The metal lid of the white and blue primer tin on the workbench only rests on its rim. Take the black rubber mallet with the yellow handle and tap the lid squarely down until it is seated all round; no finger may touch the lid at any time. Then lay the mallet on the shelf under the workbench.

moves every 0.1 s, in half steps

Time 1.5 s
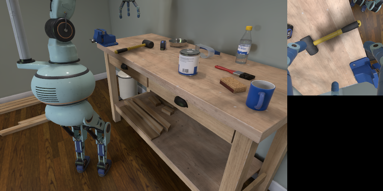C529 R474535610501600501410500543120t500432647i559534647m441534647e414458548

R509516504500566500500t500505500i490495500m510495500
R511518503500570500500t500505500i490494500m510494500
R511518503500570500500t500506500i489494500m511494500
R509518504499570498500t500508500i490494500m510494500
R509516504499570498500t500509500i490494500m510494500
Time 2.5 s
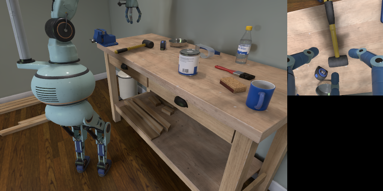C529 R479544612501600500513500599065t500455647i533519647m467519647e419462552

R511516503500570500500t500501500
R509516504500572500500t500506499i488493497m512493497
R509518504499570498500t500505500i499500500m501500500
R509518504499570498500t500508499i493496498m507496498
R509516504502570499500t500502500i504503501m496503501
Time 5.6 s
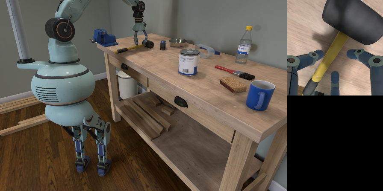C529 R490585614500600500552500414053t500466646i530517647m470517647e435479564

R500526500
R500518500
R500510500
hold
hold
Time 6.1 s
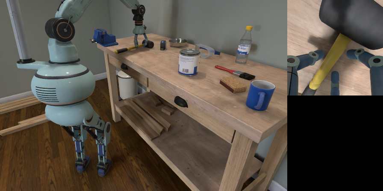C529 R490589614500600500552500414053t500466646i530517647m470517647e436480565

hold
R505500503t500511501i490494500m510494500
R508500506
R508502506t500512500i489494500m511494500
R507502502t500500499i489494500m511494500
R506500500t500507497i494497497m506497497
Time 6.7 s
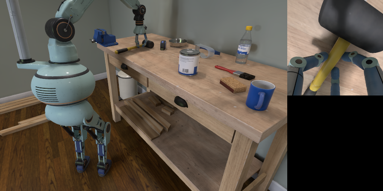C529 R491589615500600500552500414030t500475647i519511647m481511647e437482565

R504500501t500516492i486492490m515491490
Rt500526487i479487484m522486483
Rt500525487i480486485m520484484
Rt500526488i483484488m516483488
Rt500526487i486484488m513483489
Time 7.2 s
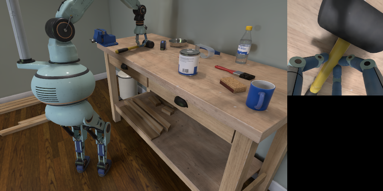C529 R491590615500600500552500414018t500478646i510510642m491511642e437482566

Rt500524488i487483489m512482489
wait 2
R500496500t500525487m511481489
Ri488482489
hold
Rm510481490
hold
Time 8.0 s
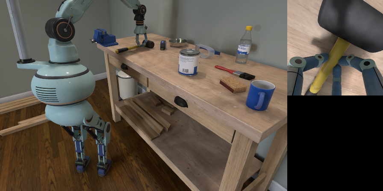C529 R492589615500600500552500414018t500477646i510510643m491510643e437482565

R500484500i489482490m509480490
R500458500
R501426496499500498500
R505396488497502497500t500526486i490481489m507481491
R513380471491504496500i491481489m505481492
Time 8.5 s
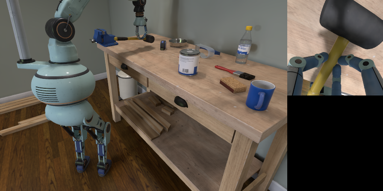C529 R492572614501600498551498414017t500476646i510509644m491509642e433476562

R521386450482506495500
R530406429475510493500i492481489m504480492
R536430409468512488500
R541450395463514488500t500528485m503480493
R544464392461514486500
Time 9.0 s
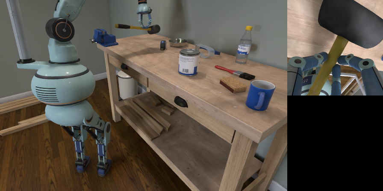C529 R501552590507595471541471413017t500476646i511508644m491508642e431470556

R546470389459514487500i493481490m502481494
R546472389459516487500
R547472387460516484500
R547472387460514484500
R545474387459514487500
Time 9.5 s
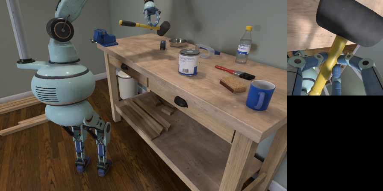C529 R513545562511580441525440424017t500475647i511507644m491508642e436471552

R546474389459514487500
R547474387458514485500
R547474387458514485500t500529484m500481495
R546474385459514487500
R547476387461514486500
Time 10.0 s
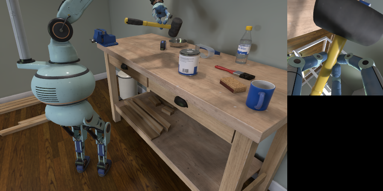C529 R526536527508549413506413452017t500474647i512505644m492508643e446477548

R547476387458516485500
R547476387459514487500
R543478394463512488500
R537480411468510488500
R530484429473508491500
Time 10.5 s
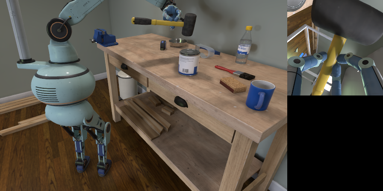C529 R537530502500520402493402480017t500474647i512505644m492508643e459486541

R523488448479506493500t501531484m498482495
R514492467486504496500
R504496486
hold
hold
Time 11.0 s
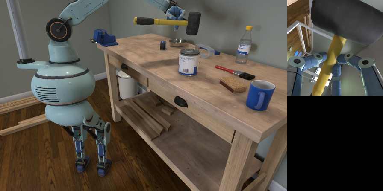C529 R540528494497510401490401490017t500474647i512505644m492508643e463491538

R500500500
R500500500499500496500
hold
R500500506495500495500t501531483i491485490m497482495
R499502513490500494500
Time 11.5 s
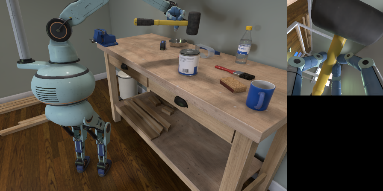C529 R540529495498507400487401493017t500474647i512505643m492508643e463491538

R500504515488498495500
R500520515488500495500
R498600509491500496500
R501674502
R500634500
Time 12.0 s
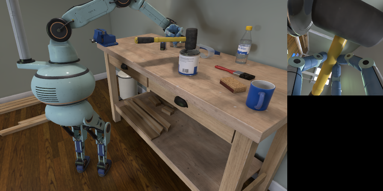C529 R540553497498500400486401501017t500475646i511506643m491508643e469505541

R500536500
R496438501t500527487i482488486m519488485
R498380501
R500376500m516487487
R499404498m509484490
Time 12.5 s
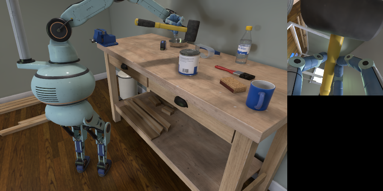C529 R540533497498501400485401500015t500475646i509506642m497510640e466497541

R500446500m506483492
R500482500
Rm505483492
hold
R498498501i484489488m505482492
Rm504481492
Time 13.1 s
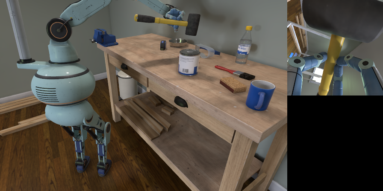C529 R540529497498500400485401500015t500475646i509506641m496510640e464494540

hold
R498500501
Rt501528486m503480492
hold
hold
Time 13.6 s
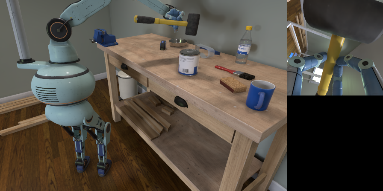C529 R540530497498500400485401500014t500475646i508506641m496509640e464494540

R493504491509504493500t501528486m502479493
R484510480518508489500
R474516466529514485500t501528486i485490489m501479493
R467522457536516481500
R465526452540518480500
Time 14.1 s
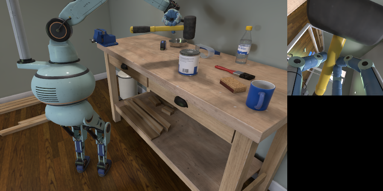C529 R535534490490521403475405482014t500474647i507506641m495509641e462488536

R466526454542518480500t501529486i487490490m502479492
R466526454542518480500
R464524454540520480500
R464524452542520480500
R465526452542518478500t501529485i489490491m502479492
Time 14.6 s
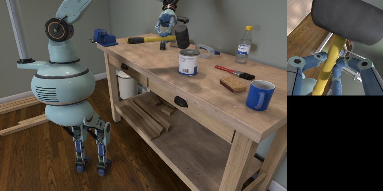C529 R525543478482558421454423455014t500474647i506506641m493508641e455476525

R464526452540518478500
R464524452540518480500
R464524452540518480500
R464524452540518480500
R464526452542518480500t501530484i491489491m502480492
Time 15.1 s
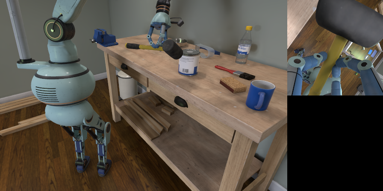C529 R514553464484588455432457440014t500474647i505507641m492507642e447466512

R463526450542518480500
R462528448540518480500t501530484i493488491
R463526450538518481500
R469522457534516482500
R474518466527514484500
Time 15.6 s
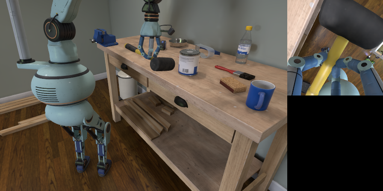C529 R505561452496599491418491443014t500474647i504508641m491507641e440462498

R480514474520510488500t501530484i495487492m504481493
R487508483514506492500
R493502490507504496500
Rt501530484i495486492
hold
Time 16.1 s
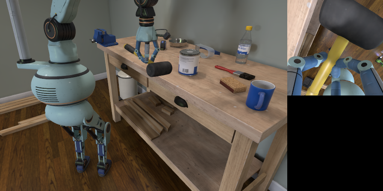C529 R503563449500600500416500446014t500475647i504508641m491507641e438462492

Ri496485493m503482494
hold
hold
R500498500
R500504500i497484492e498508501
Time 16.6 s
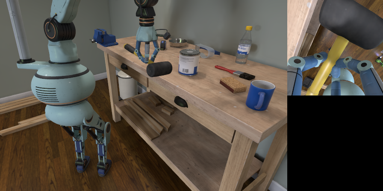C529 R503563449500600500416500446014t500475647i504508641m491507641e438462493

R498514499e499518502
R498524499e499530502
R499532498i498483493m503483495e499536502
R500540500e501542502
R500546500e502544501
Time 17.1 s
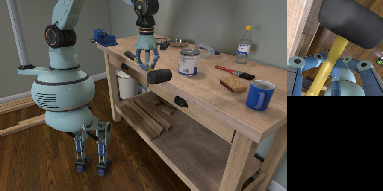C529 R503571449500600500416500446014t500475647i504507641m491507642e439471493

R501546502e502544501
R499542502t500530483i499482492e501542502
R499542502e501540502
R500538500e501538502
R500536500e501538502
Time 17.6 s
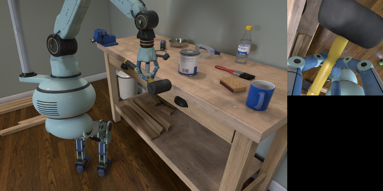C529 R503585449500600500416500446014t500475646i505507641m492507642e440482493

R500538500e501540504
R498538501e501540504
R498540501i500482493m502484495e501540504
R501538502e502540506
R501540502e502542506
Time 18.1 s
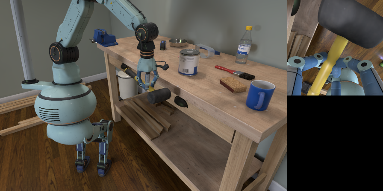C529 R503596449500600500416500446014t500475646i505507642m492507642e440494494

R500536500e502542506
R500538500e502542508
R501538502e502542508
R501536502e501542510
R501534502e501544510
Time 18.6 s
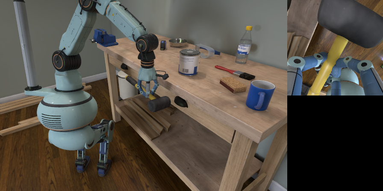C529 R503608449500600500416500446014t500475646i505507642m492507642e441505496

R498538501e501546510
R498542501e503548510
R500540500e503548510
R500538500e502546508
R500538500e502544508
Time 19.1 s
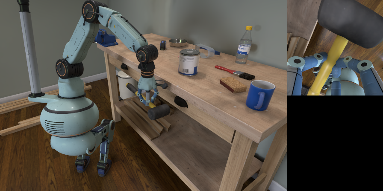C529 R503619449500600500416500446014t500475646i505507642m492507642e442519498

R500536500e502542506
R499534498e502540506
R499528498e499536504
R500520500e499526502
R498510501
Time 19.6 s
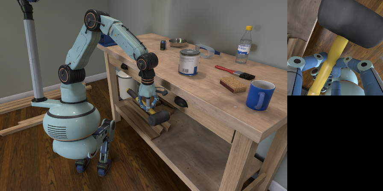C529 R503628449500600500416500446014t500475646i505507642m492507642e442529499

R498504499
hold
hold
hold
R506518500501498498500t500531483i501482494
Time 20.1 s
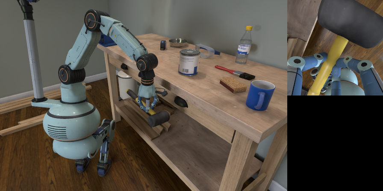C529 R503629449500600500416500446014t500475646i505508642m492507642e442529499

R513544501
R518572499503498495500
R521590500502498493500
R523600500502496491500
R525600499504496491500
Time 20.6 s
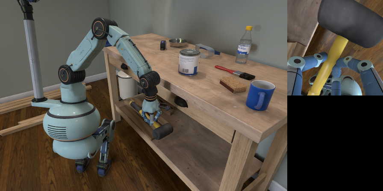C529 R509652449504600503418505444014t500475646i505508642m492508642e451537494

R523600500504496493500
R525600499502496491500
R525600499502496491500
R525600499504498491500
R525600499504498491500
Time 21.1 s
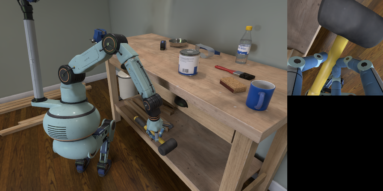C529 R515677449509599507419512442014t500475646i505508642m492508642e463554486

R525600499504496491500
R525600499504496491500
R525598499504496491500
R527600501502496491500
R533600505502498491500
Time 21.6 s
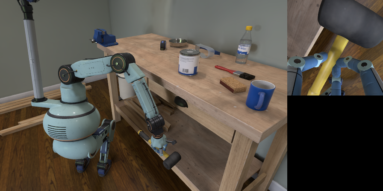C529 R522705449515598511422519440014t500475646i505508642m492508642e472577480

R538596510504498491500
R544590517504498493500
R553582526502496493500
R564574536500498494500
R571554546500498494500
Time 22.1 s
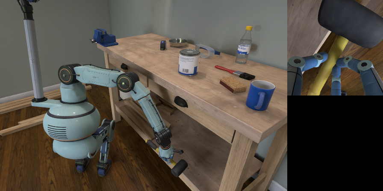C529 R537731456518597515425524439014t500475646i505508642m492508642e477604480

R578536557
R584524563
R579518567
R559520569
R531524566
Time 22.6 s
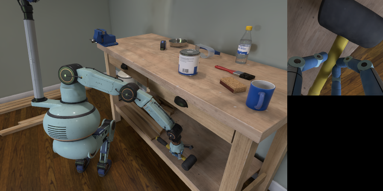C529 R554738474519597515425524438014t500475646i505508642m492508642e477626489

R507524554
R493522540i501481493m503483494
R491524521
R498528507
R501526502
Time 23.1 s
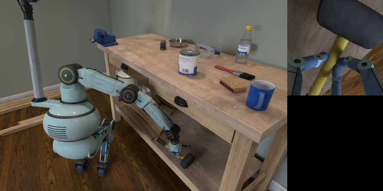C529 R553746481520597515425525438015t500475646i506507642m492508642e477631494

R502522499
hold
R499504498
hold
hold
R497500505t500517493i499493498m503494498
